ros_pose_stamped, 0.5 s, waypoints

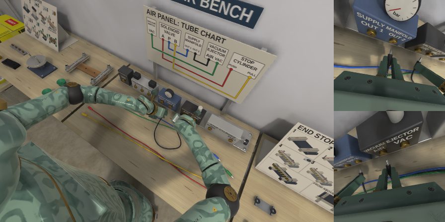R 588 -99 57, 47 24 -85, 0 -96 -28, 12. L 586 12 55, 54 -24 -81, 0 -96 29, 12. Base. Camera 193 -231 811, 46 27 -85, 56 -83 4
right_pose: {position: {x: 0.5884, y: -0.0993, z: 0.0571}, orientation: {x: -0.961, y: 0.036, z: -0.240, w: 0.134}}
right_gripper: {position: 0.0117}
left_pose: {position: {x: 0.5861, y: 0.0120, z: 0.0548}, orientation: {x: 0.949, y: 0.043, z: 0.279, w: 0.139}}
left_gripper: {position: 0.0122}
base: {forward: 0.0000, left: 0.0000, turn_left: 0.000}

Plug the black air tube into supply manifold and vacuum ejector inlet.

right_pose: {position: {x: 0.6012, y: -0.0932, z: 0.0611}, orientation: {x: -0.990, y: 0.008, z: -0.077, w: 0.114}}
right_gripper: {position: 0.0000}
left_pose: {position: {x: 0.5860, y: 0.0119, z: 0.0549}, orientation: {x: 0.950, y: 0.048, z: 0.278, w: 0.136}}
left_gripper: {position: 0.0001}
base: {forward: 0.0000, left: 0.0001, turn_left: 0.001}
